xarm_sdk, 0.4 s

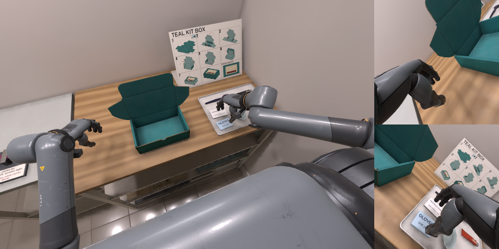R 446 -346 940, 1 2 -100, 99 12 2, 64, tips 17 5 124, 27 87 125, 6 85 125, -13 40 67. L 522 212 962, 14 -5 -99, -89 43 -15, 40, tips 17 -19 123, 26 -75 125, 6 -75 124, -15 -75 121. Base. Camera 115 -26 1499, 51 -20 -84, -36 -93 0
right.set_servo_cartesian([445.8, -345.8, 940.1, 179.1, -1.0, 97.1])
right.set_gripper_position(568)
right.move_thumb(16.9, 5.4, 123.7)
right.move_index(27.2, 87.4, 125.1)
right.move_middle(5.6, 84.8, 124.8)
right.move_ring(-13.1, 40.3, 67.0)
left.set_servo_cartesian([522.1, 211.6, 962.2, -171.5, 0.7, -115.8])
left.set_gripper_position(352)
left.move_thumb(16.9, -18.7, 123.4)
left.move_index(26.1, -74.9, 124.6)
left.move_middle(5.6, -75.0, 124.4)
left.move_ring(-15.1, -75.1, 121.1)
base.move(0.0, 0.0, 0.0)

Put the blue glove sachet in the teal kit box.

right.set_servo_cartesian([439.9, -348.0, 898.4, 179.8, -0.8, 96.1])
right.set_gripper_position(419)
right.move_thumb(16.9, 19.4, 123.6)
right.move_index(27.0, 79.7, 124.9)
right.move_middle(5.6, 77.2, 123.8)
right.move_ring(-13.1, 40.3, 64.0)
left.set_servo_cartesian([522.3, 211.6, 962.1, -171.6, 0.7, -115.8])
left.set_gripper_position(353)
left.move_thumb(17.3, -19.2, 123.4)
left.move_index(26.0, -75.0, 124.5)
left.move_middle(5.6, -75.1, 124.4)
left.move_ring(-15.0, -75.2, 121.1)
